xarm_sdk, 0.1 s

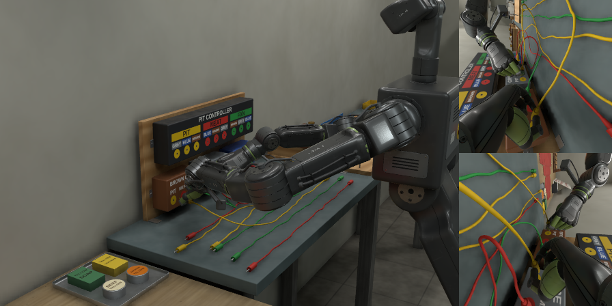R 623 56 66, 70 1 -71, 0 100 1, 3, tips 18 34 106, 19 59 108, 6 45 62, -10 43 56, -22 42 51. L 626 227 66, 72 0 -70, 0 100 -1, 3, tips 17 -34 106, 18 -59 108, 7 -45 63, -10 -43 56, -22 -42 51. Base. Camera -276 1438 653, 50 -82 -28, -85 -52 0
right.set_servo_cartesian([623.0, 55.7, 66.2, 179.5, 44.6, 179.9])
right.set_gripper_position(24)
right.move_thumb(18.3, 34.0, 106.1)
right.move_index(18.6, 58.6, 108.1)
right.move_middle(6.4, 44.8, 62.2)
right.move_ring(-10.2, 42.9, 55.6)
right.move_little(-21.9, 41.6, 50.9)
left.set_servo_cartesian([625.8, 227.0, 66.1, -179.6, 45.8, -179.8])
left.set_gripper_position(28)
left.move_thumb(17.2, -33.8, 106.4)
left.move_index(18.2, -58.5, 108.2)
left.move_middle(6.6, -45.4, 62.6)
left.move_ring(-10.1, -42.6, 55.7)
left.move_little(-21.8, -41.8, 51.1)
base.move(0.0, 0.0, 0.0)

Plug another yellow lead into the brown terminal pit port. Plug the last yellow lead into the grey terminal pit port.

right.set_servo_cartesian([626.2, 53.7, 65.0, 179.6, 44.6, 179.8])
right.set_gripper_position(0)
right.move_thumb(19.1, 38.3, 104.1)
right.move_index(19.4, 53.7, 105.3)
right.move_middle(6.3, 44.8, 62.1)
right.move_ring(-10.7, 42.5, 55.8)
right.move_little(-21.6, 41.6, 51.0)
left.set_servo_cartesian([628.9, 228.1, 64.6, -179.6, 45.8, -179.8])
left.set_gripper_position(0)
left.move_thumb(17.4, -38.2, 104.9)
left.move_index(18.9, -53.6, 105.3)
left.move_middle(6.6, -45.1, 63.2)
left.move_ring(-10.5, -42.2, 55.8)
left.move_little(-21.3, -41.7, 51.4)
base.move(0.2, 0.0, 0.0)
